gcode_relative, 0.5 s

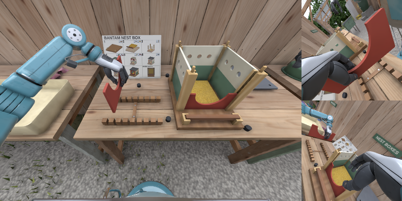R 362 -376 368, 19 19 -97, 82 51 26, 40, tips 15 19 124, 23 74 126, 6 74 126. L 540 149 187, -1 -7 -100, -1 100 -7, 3, tips 15 -39 123, 24 -57 124, 5 -57 124. Base. Head 0 48. Camera 153 0 495, 67 0 -74, 0 -100 0

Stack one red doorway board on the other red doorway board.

T1 G91 G1 X40.1 Y100.3 Z-14.6 A13.3 B7.7 C-5.5 S28.1
T1 M100 (thumb) 0.5 6.3 -0.7
T1 M100 (index) 0.0 -5.2 -0.8
T1 M100 (middle) 0.0 -4.8 -0.8
T2 G91 G1 X-3.1 Y-12.0 Z43.4 A-11.5 B12.4 C5.5 S0.0
